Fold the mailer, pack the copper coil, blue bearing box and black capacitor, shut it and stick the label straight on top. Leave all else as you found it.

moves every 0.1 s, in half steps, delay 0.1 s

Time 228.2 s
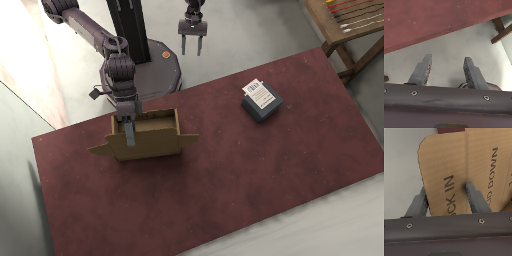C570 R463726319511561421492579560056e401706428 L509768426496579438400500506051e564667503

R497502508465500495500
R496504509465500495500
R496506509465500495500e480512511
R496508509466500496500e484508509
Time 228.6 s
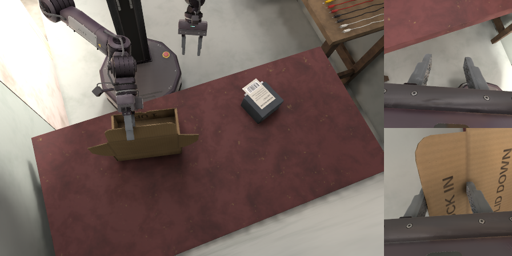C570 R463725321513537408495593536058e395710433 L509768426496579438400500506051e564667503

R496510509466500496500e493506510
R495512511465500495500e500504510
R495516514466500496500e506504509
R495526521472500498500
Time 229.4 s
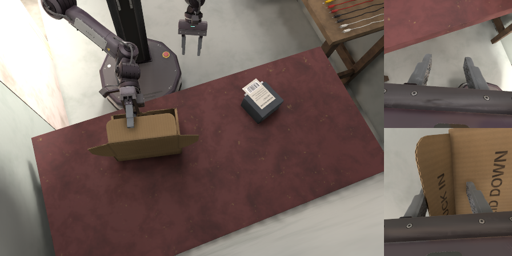C570 R462732329514496401501600496057e394714439 L509768426496579438400500506051e564667503

R496556509
R498554499
R498542492
R498506496506500502500
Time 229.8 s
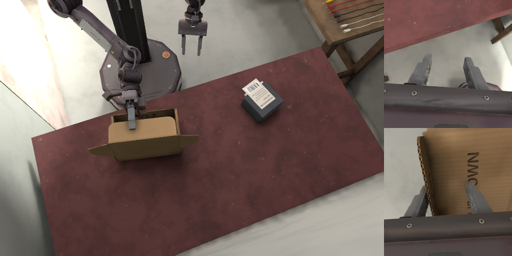C570 R462742330514495401501600495057e399714441 L509768426496579438400500506051e564667503

R497466505509500501500e462508496
R497444505513500502500e452506492
R496440502515500503500
R496448517511500502500
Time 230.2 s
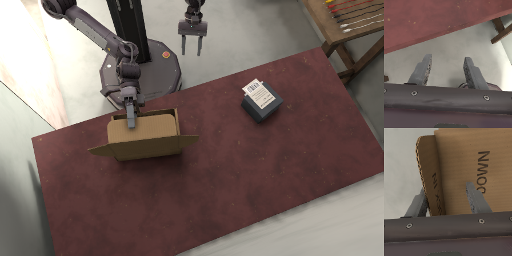C570 R462734330514502401500600502056e393715441 L509768426496579438400500506051e564667503

R495464540507500500500
R491476556
R488486560
R491494538
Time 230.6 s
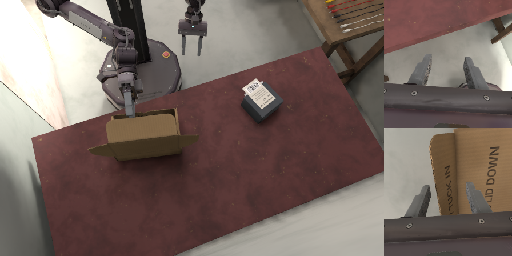C570 R461726340514507401499600507056e387717444 L509768426496579438400500506051e564667503

hold
R498502499
hold
R493502503500500500505e494498491 L499498494499498502505
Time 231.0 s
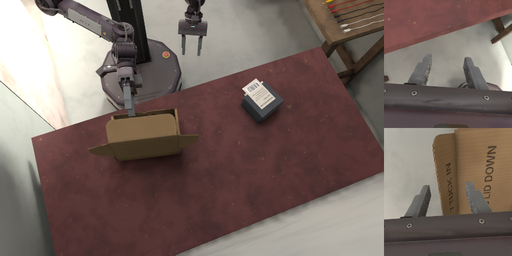C570 R460726342514507401499600507056e385718447 L509768426496579438400500506051e564667503

R472512505506498502500 L506484463498488513500
R448524501512494503511 L513468427499478523511
R440526488515492503500 L516462409498474528500
R439518476515494503506 L515462406497474529513
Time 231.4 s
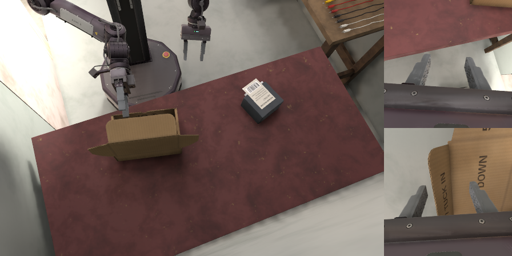C570 R453729342516513402497599513067e378718447 L512764415494577437401488495061e564666501

R445510467514494505500 L517462408497474529500
R451504462512494503505e451482479 L519462409497474529506
R453500459512494503500 L520462410495474528500
R450500459514494505505 L521462408495472528506e495504458
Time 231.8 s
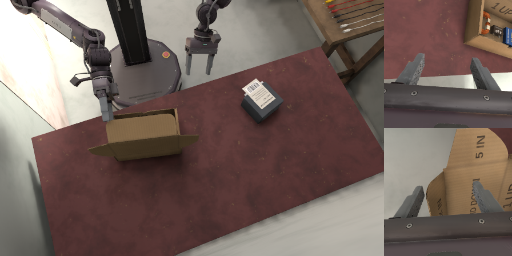C570 R442731334520524405493597523078e366715445 L516755394490574433409466476073e564667495

R450500459513494502500 L521462408497472529500e493504454
R450500459513492502506 L521462408497474529506e490508454
R450502459514492505500 L523464409496474531500e487512455
R450502459514494505505 L523464409496474531506e484514453
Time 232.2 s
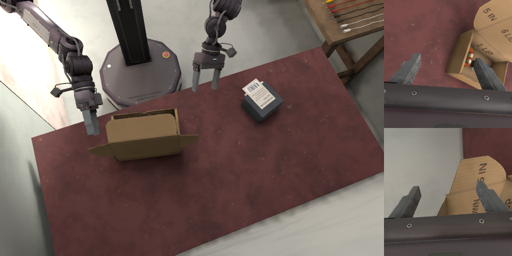C570 R431731324524534409489594533089e358711442 L521747373488569429426446460085e563669486

R450502459513494502500 L519468409497472529500e479516445
R453502459513494502506 L514472405495472528506e472520438
R456504458515494503500 L503482403495474528500e464524432
R463508455515492503507 L494490402495474528506e454526425
